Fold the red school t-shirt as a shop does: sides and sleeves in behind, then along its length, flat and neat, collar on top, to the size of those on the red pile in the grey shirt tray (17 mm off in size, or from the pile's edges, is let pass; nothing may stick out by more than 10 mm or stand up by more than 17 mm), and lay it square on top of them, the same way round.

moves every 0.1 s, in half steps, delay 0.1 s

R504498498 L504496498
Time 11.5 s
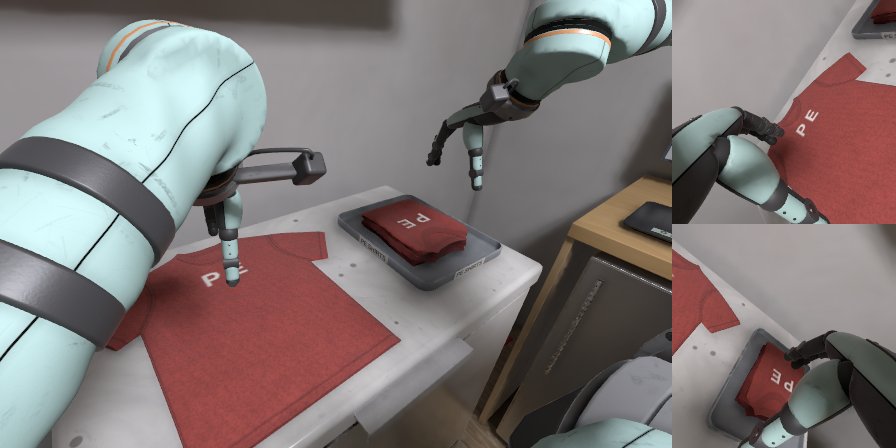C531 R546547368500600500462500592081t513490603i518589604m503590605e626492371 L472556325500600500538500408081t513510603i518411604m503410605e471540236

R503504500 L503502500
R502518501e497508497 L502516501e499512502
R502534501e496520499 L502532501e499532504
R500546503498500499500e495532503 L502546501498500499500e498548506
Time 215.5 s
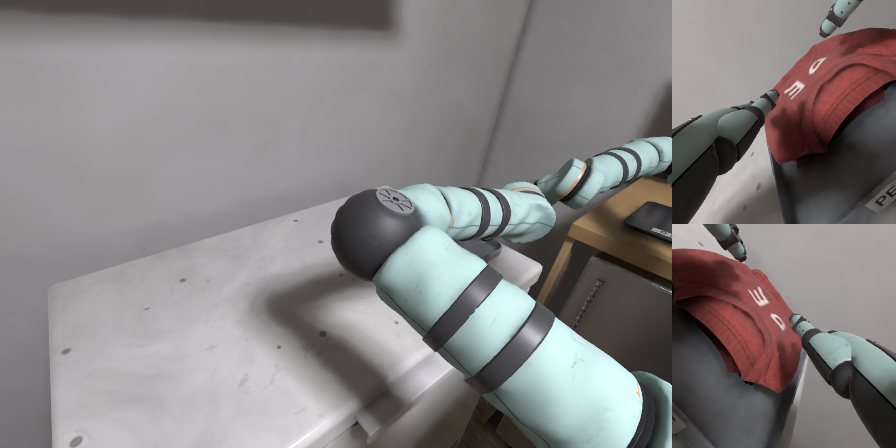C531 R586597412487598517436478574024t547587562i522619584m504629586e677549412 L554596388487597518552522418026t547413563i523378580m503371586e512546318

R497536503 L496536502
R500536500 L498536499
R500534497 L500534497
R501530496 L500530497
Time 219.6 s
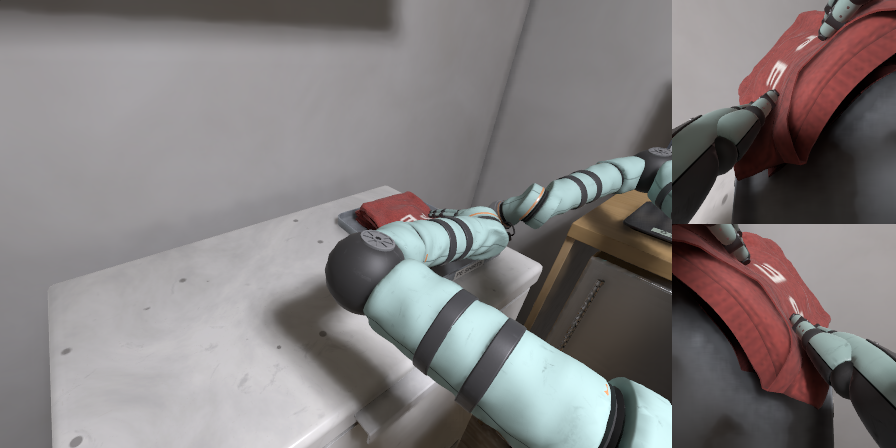C531 R579612421486597518436477574026t547587562i522621580m504630584e671559415 L548612398487597518552523418026t547413563i522378580m504370584e511560321

R501490498 L500488497m500502502
R501476498i500498502 L501474498i500500499
R497458500m500498502 L499462502m499502502
R495446503 L495450503i500499498
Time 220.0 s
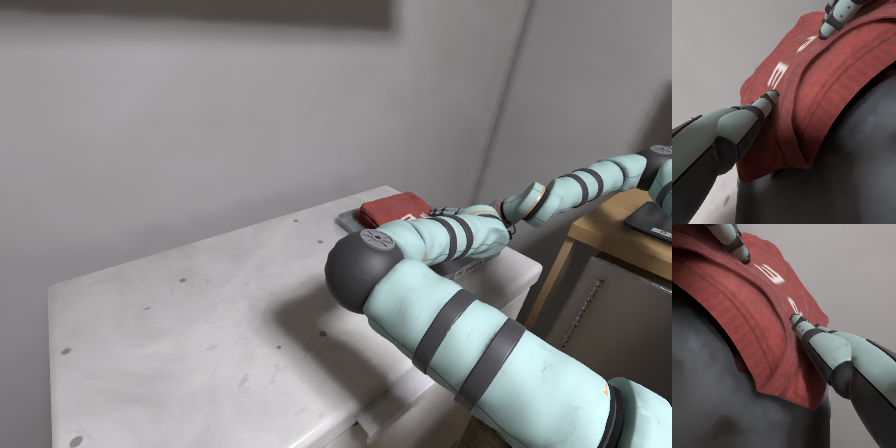C531 R579610421486597518436477574025t547587562i522620581m504629585e671556414 L548609398487597518552522418025t547413563i523380582m504371586e511557321

R489450509 L490452512498500499500i500499498
R484460518498502499500i500501499m500501500 L486462522i500499499m500499499
R479484524m500501499 L484484528498500499500i500498498
R476506525498500499500 L483506530498500499500
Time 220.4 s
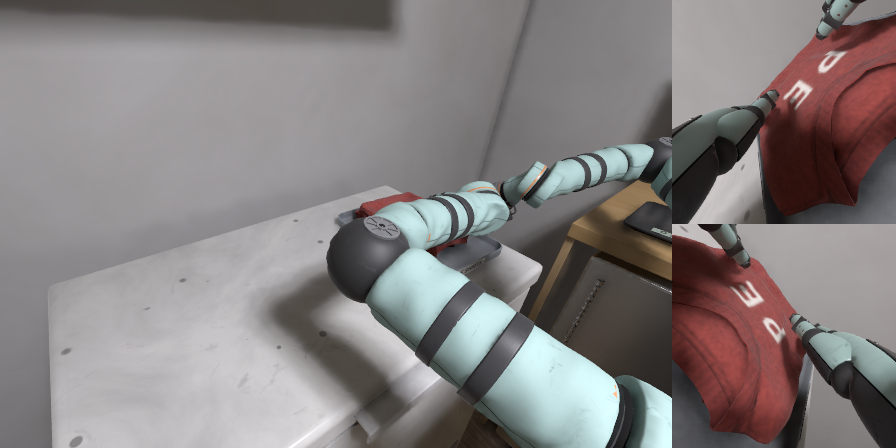C531 R577601424487598517437478574024t547587562i522620582m504628586e670553414 L546601402487598517552521417024t547413563i522381583m503372586e512554321

R483526517 L488524524i500498498
R491536508m500499500 L494534510
R499536502m500499500 L497532500
R501528498m500503497 L500528497
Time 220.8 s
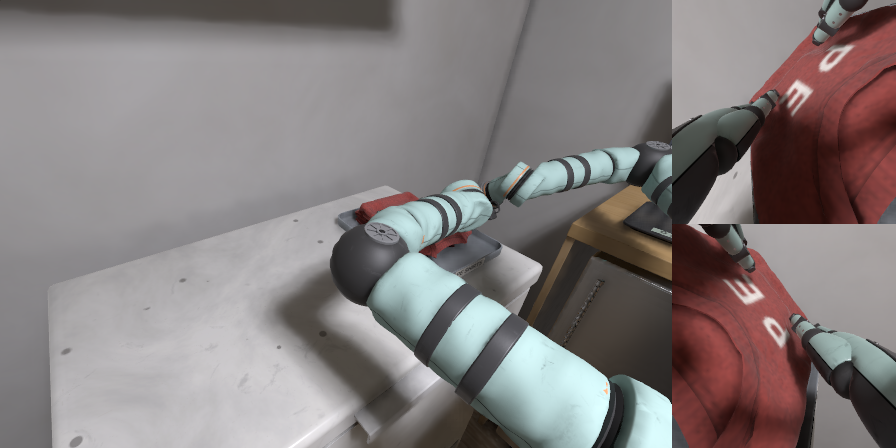C531 R573606428488598516437480575024t547587562i522621581m504626589e667557415 L543606407488598516552520417025t547413563i522379581m503371585e513558323

R501520496m500504495 L501520496
R500514497m500504494 L500514497
Rm500501498 Lm500501501
Rm500501498 Li500500499
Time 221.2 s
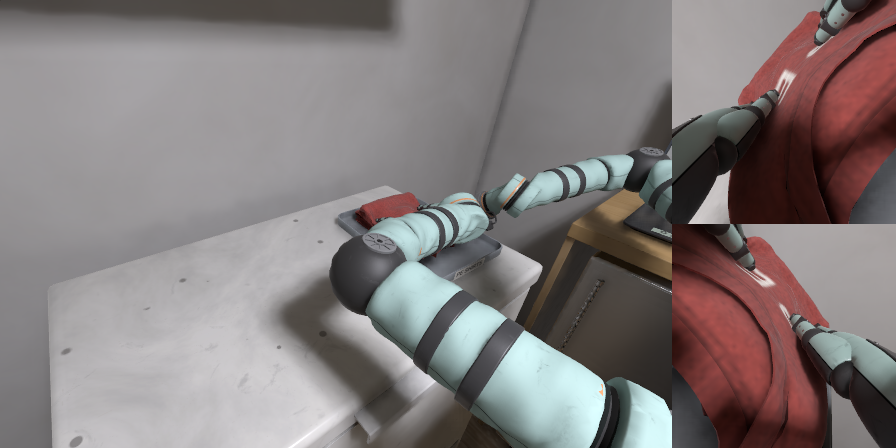C531 R573611428487598517437479574025t547587562i522621581m503628587e667560415 L543611407488598516552520417026t547413563i523378580m504370584e512562323

R500488497i500499501m501501497 L500488497i500500499m500502502
R500474497m501501497 L500476497
R497462500i500499501m501501497 L499464502i500499498
R495452503m500501496e497476497 L496454505i500499498
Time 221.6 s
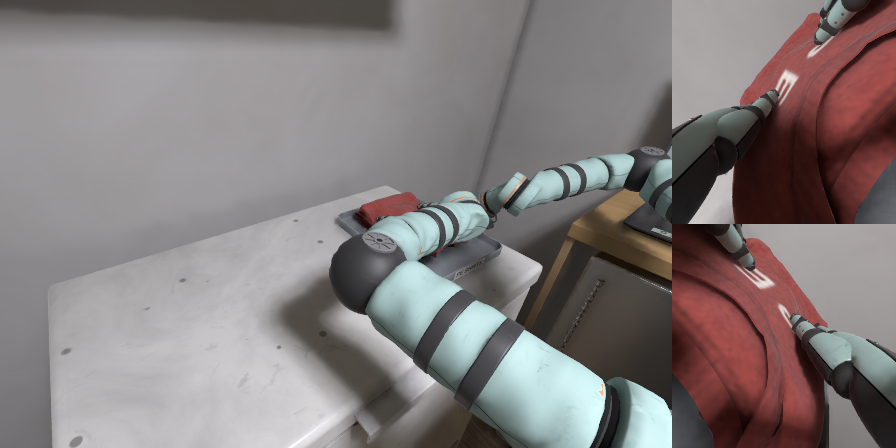C531 R573608428487598517437479574024t547587562i522620581m504628587e667558415 L543608407488598516552520417025t547413563i522380582m504371586e512560323

R489452509498500499500m500500499e490472497 L492454512498500499500i500499499
R483460517497500497500m500501498e483482499 L487464521497500497500m500499500
R479482522497500497500m500501499 L484482528497500497500
R478506523497500497500m500501500 L483506530497500497500i500498498
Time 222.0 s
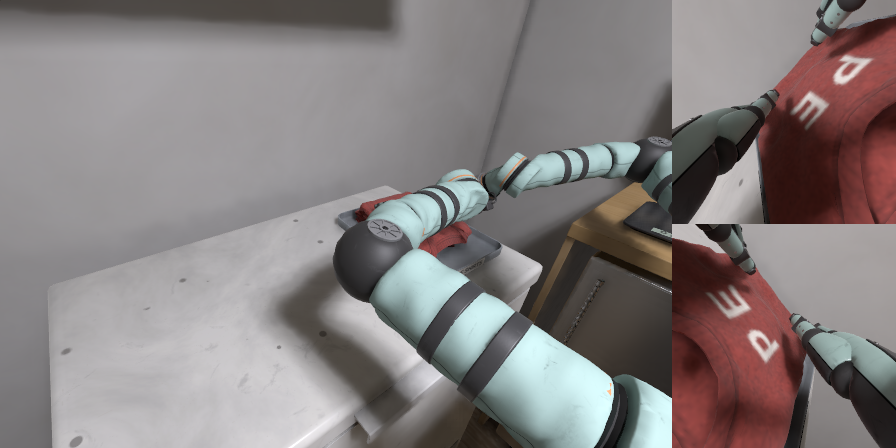C531 R570600431489598515436481575025t547587562i522620582m504629585e664554415 L541600411489598515553518417025t547413563i522379582m504371585e514557324

R483522517 L487522521m500500499
R491532508 L492528509m500501500e506516508
R499532502m499500500 L497528500
R500526497m500501499 L501526496m500501500
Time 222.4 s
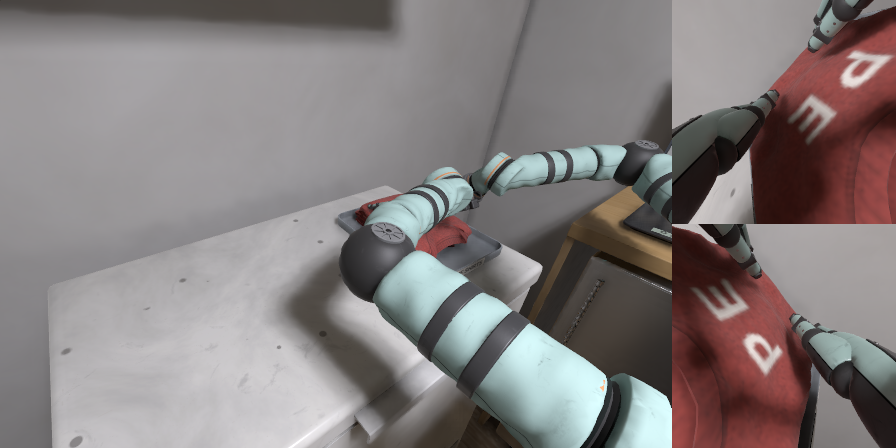C531 R567606435490599514436483575025t547587562i522620582m504629585e661557415 L538606415490599513553517417025t547413563i522379581m504373588e515560326

R501520496 L501522496m500501500
R500512497m500501499 L501514498
R501506498 Lm500500499
R501502498 L500502497m500496494
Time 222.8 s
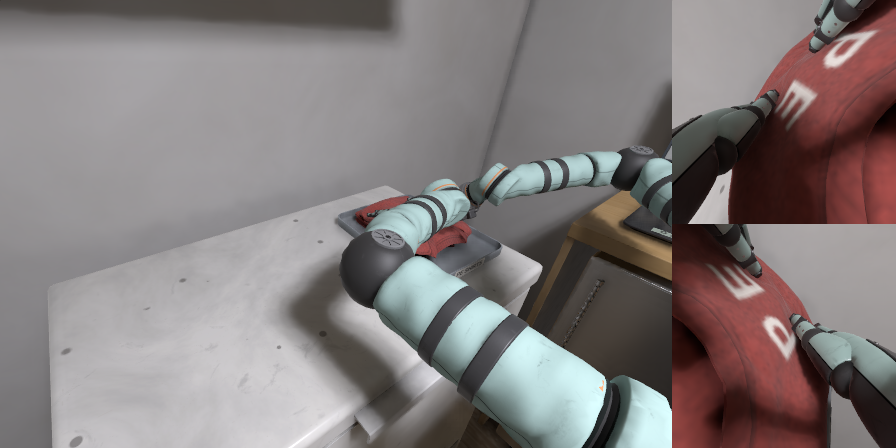C531 R567610435489598514436482575026t547587562i522621581m504631584e661559415 L538610415490598514553517417024t547413563i522379581m504374589e515562326

Lm500499497
Rm500499501 Lm500496493
Rm500498501 Lm500499496
Lm500499496
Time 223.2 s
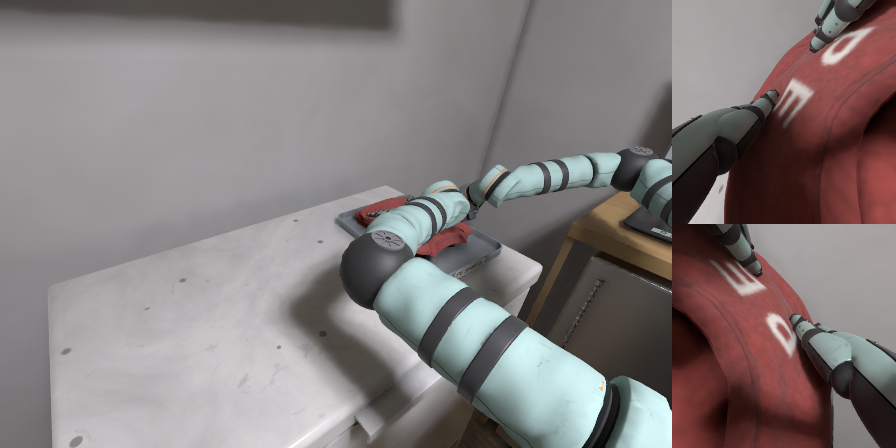C531 R567611435489598514436482575026t547587562i523621581m504631583e661560415 L538610415489598514553518417025t547413563i522379581m504372587e515562326

Rm500496503 Li500500499m500500496
Li500500499
Rm500496504 Li500500498m500501499
R500496497m500496504 L500496497m500501501
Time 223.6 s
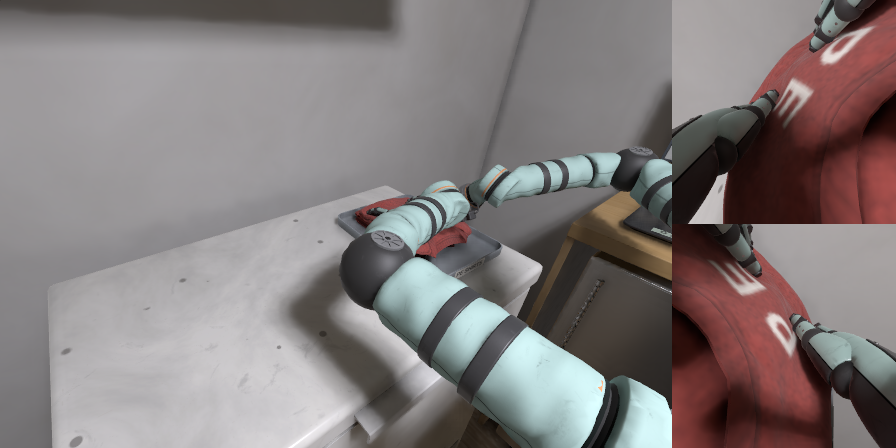C531 R567611435489598514436482575025t547587562i523621581m504629585e661560415 L538610415490598514553517417026t547413563i522379581m504370581e515562326

R500488497m500496504 L500488497i500499497m500501503
R500478497498500499500 L500478497i500499497m500501504
R500464497m500498503 L500464497i500499497
R500454497 L500454497498500499500i500499497m500503504
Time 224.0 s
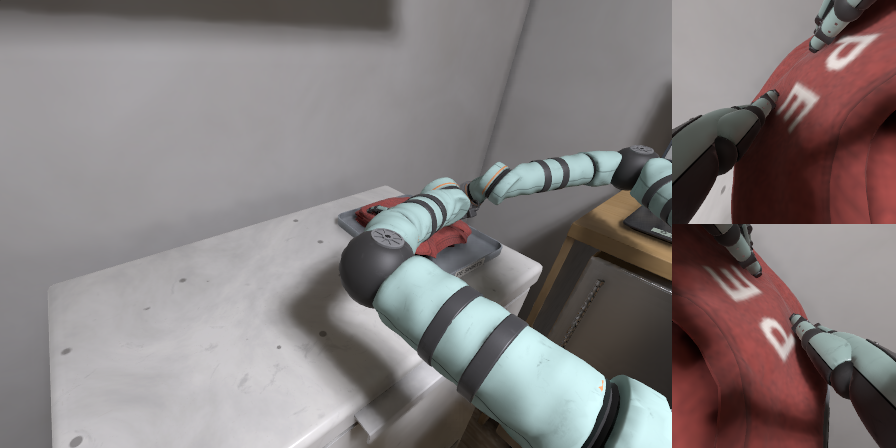C531 R567609435490598514436483575023t547587562i522620581m504626587e661558415 L538608415490599514553517417025t547413563i522379581m504370583e515561326

R500448497496498499500m500501500 L500448497498500496500i500499498m500502503
R500446497488496498500m500502498 L500446497496502489500i500499499m500501502
R498448499483496499500m500503497 L500448497495506485500
R497452497480496499500 L501454498494508482500m500499499
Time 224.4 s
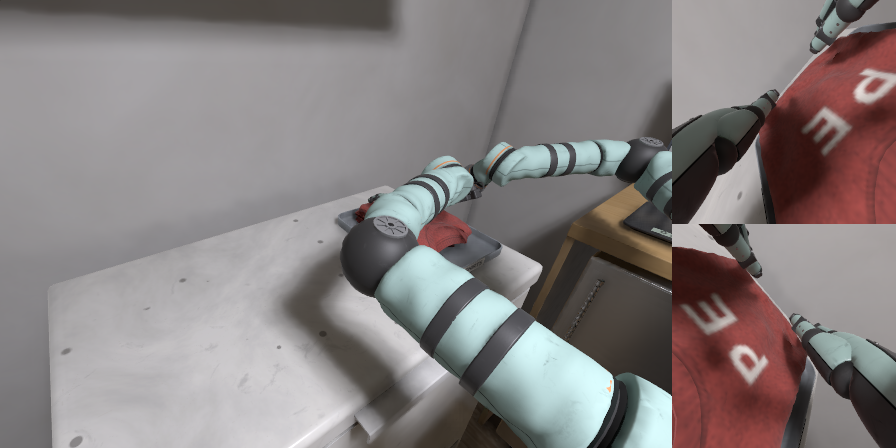C531 R567597435491599508435488575024t547587562i522620581m504626588e662552414 L538597415496599511553512416024t547413563i522380582m504372586e515555324

R497456497480496499500 L501456498493506481500i500499498
R497458497480496499500m500501499 L503458497493506481500m500499499
R497460497479496497500 L504462495493506481500
R498462496479496497500 L501464496493506481500i500499499
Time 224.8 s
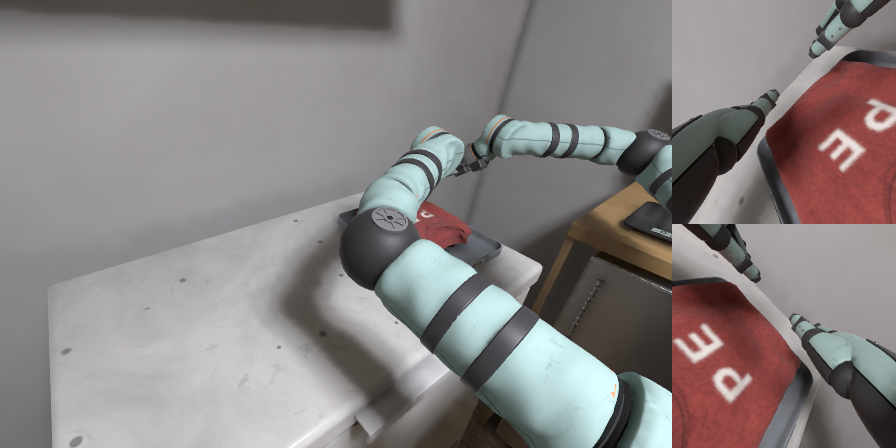C531 R566588434492599492432501574025t547587562i522620581m504628586e660549414 L539588415511599506549500413025t547413563i522380582m504371585e515552324

R501464496481498494500 L501466496489504482500i500499499
R501466496482500490500 L502466494483500486500
R502468494482500487500 L506466492482500487500i500498498
R503468490483500486500 L506468492482500487500
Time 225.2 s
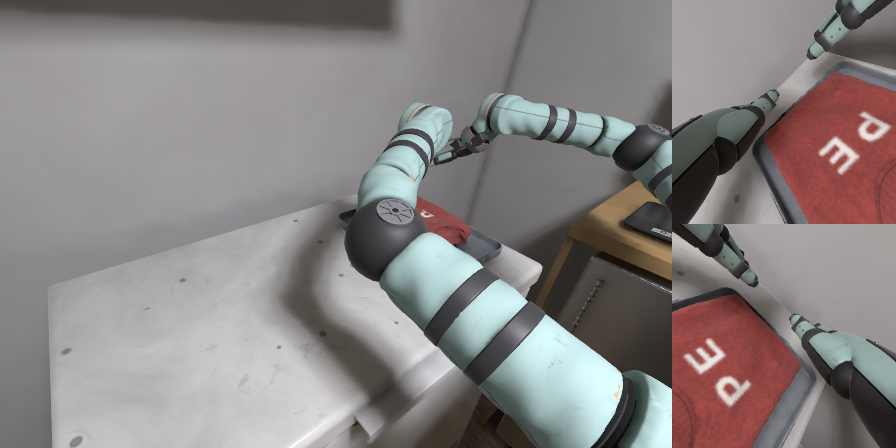C531 R566582434496597478432514572025t547587562i522620581m504629586e657547413 L540582414522598497546487412025t547413563i522379582m504371585e517550325

R505468488483500486500 L505470491483500489500
R505470488483500489500 L505472488483500489500
R506476490485500490500 L505476488486500488500
R506482492488500490500 L506480490488500490500
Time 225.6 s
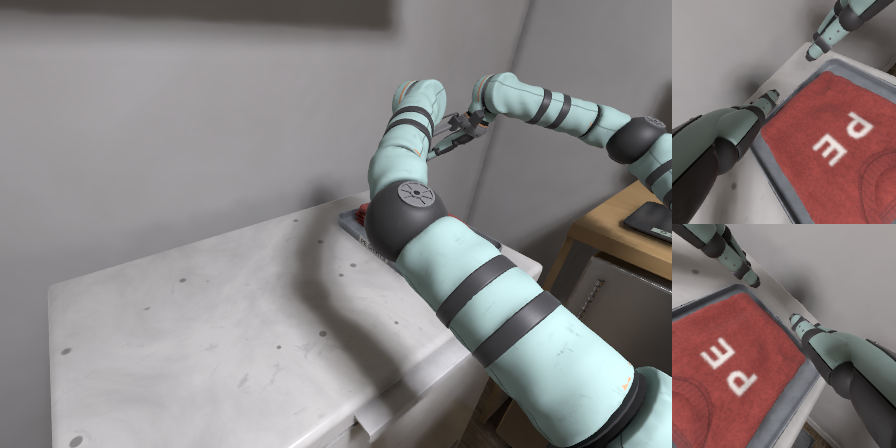C531 R567575431506594465434530569025t547587562i522620581m504629586e651543411 L541576413531594484544471415025t547413563i522379581m504371585e522546328

R505486494491500492500 L504484493490500494500
R504488493494500495500 L504490493493500496500
L501494493497500497500
hold
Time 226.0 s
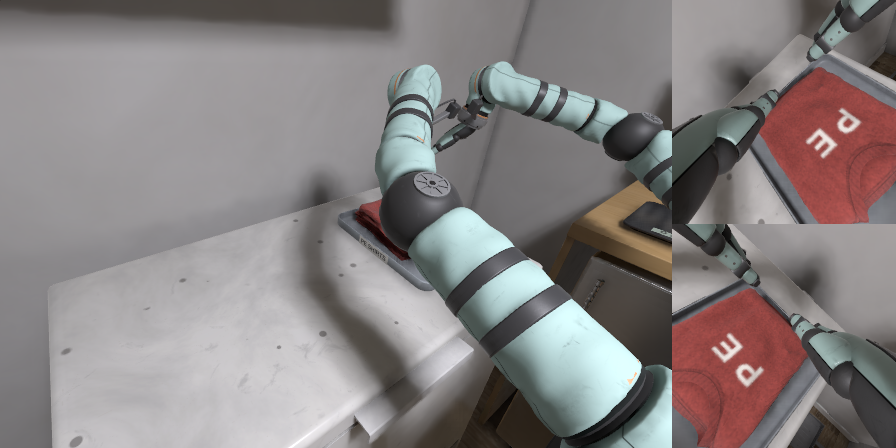C531 R569572430511590458436539566025t547587562i522620581m504629586e648541410 L542573411537590476542461418025t547413563i522379581m504371585e526545331

hold
hold
Lt502501500i500501500
Lt515516509i499507508m500505505
Lt518540525i497517516m500515513
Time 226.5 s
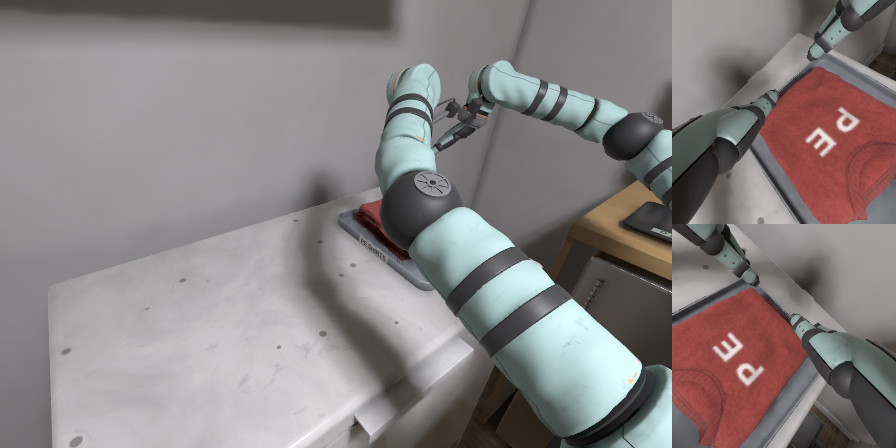C531 R569572430512590458436539566025t547587562i522620581m504629586e648541410 L542572411537590476542461418025t547413563i522379581m504371585e526545331

Lt501564537i496526519m500528517
Lt465578534i497520513m500530514
Lt450564520i498516508m500522508
Lt463537506m500513503
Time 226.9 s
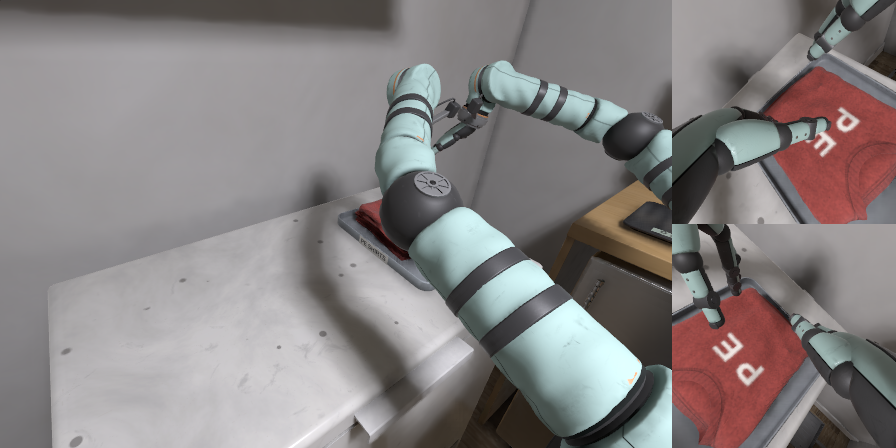C531 R569572430511590458436539566025t547587562i522620581m504629586e648541410 L542572411537590476542461418067t545482604i518405602m504401604e526545331

Lt483519497
Lt493508498i500502501
Rt501500500 Lt494505499
Rt512490506i499495506m500497503
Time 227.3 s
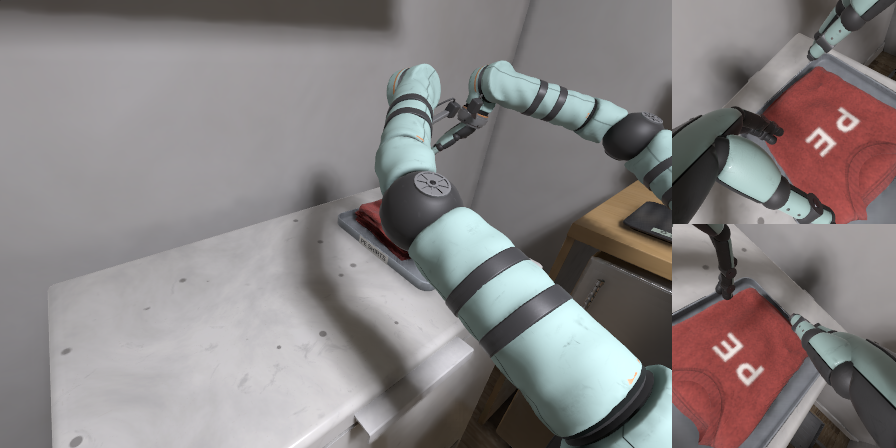C531 R569572430511590458436539566025t547587562i522620581m504629586e648541410 L542572411537590476542461418081t518509604i518410604m504409605e526545331

Rt519467521i498488512m500487512
Rt508442535i496475520m500475517
Rt476425537i496475517m500471515
Rt451429524i497480511m500473509
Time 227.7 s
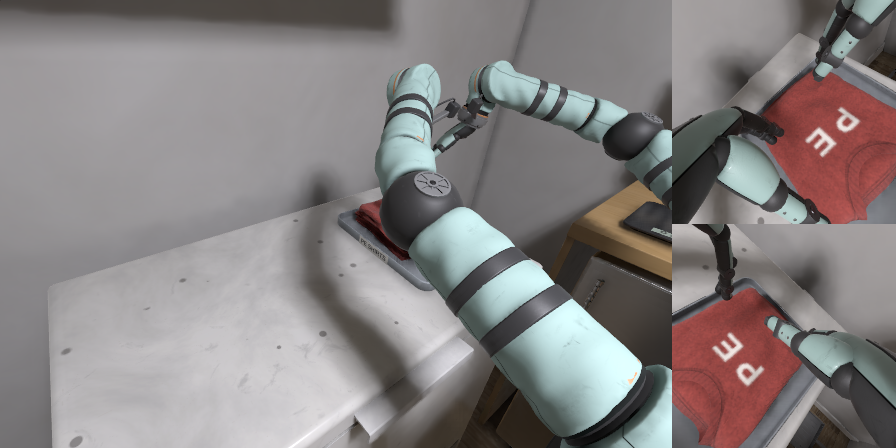C531 R569572430511590458436539566039t564561580i521609593m504617596e648541410 L542572411537590476542461418081t513511603i518411604m504410605e526545331

Rt456454509
Rt473475498
Rt489490497
hold
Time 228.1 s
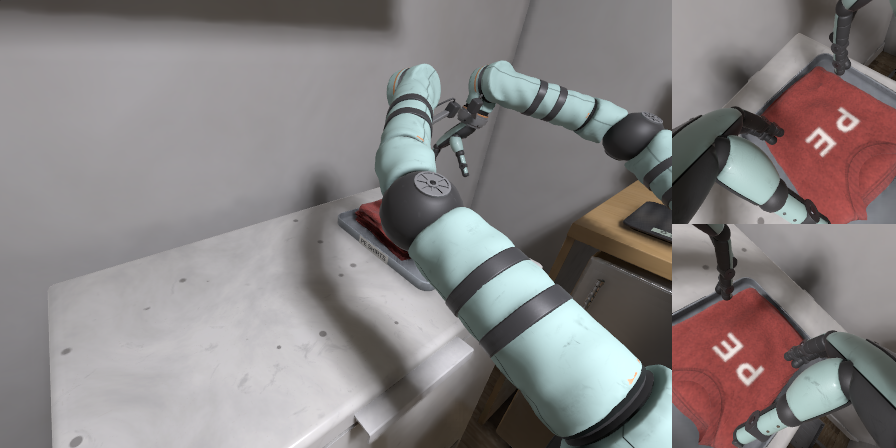C531 R569572430511590458436539566081t516492604i518589604m504590605e648541410 L542572411537590476542461418081t513511603i518411604m504410605e526545331

B502500500
Rt499499500 B510500500
Rt499500500 B523500500
B535500500
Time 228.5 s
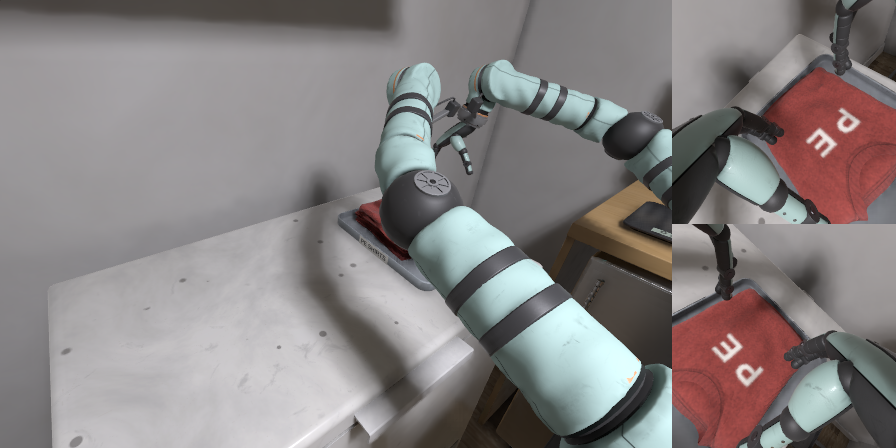C531 R568571431511590458436538566081t513489603i518589604m504590605e645541414 L541572412537590477542462418081t513511603i518411604m504410605e524545335

B543500500
B545500500
B542500500
B535500501
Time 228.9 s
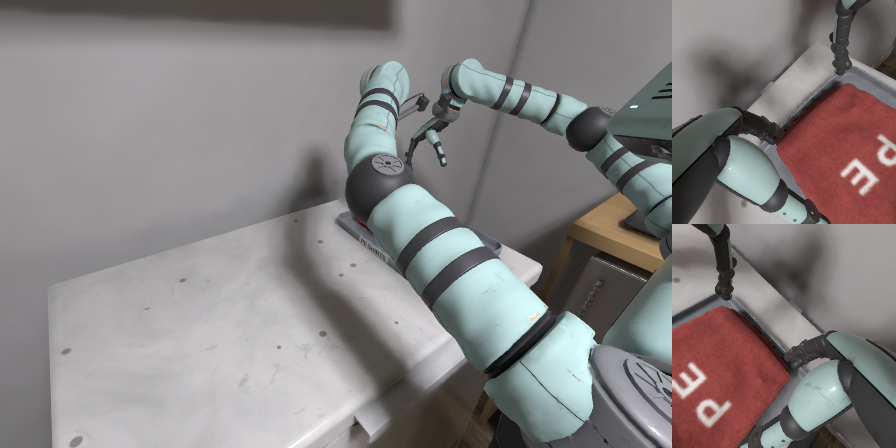C531 R555573448512590458436540566081t513490603i518589604m504590605e634541429 L529574429537590476542461418081t513511603i518411604m504410605e512545350

B523500501
hold
hold
hold
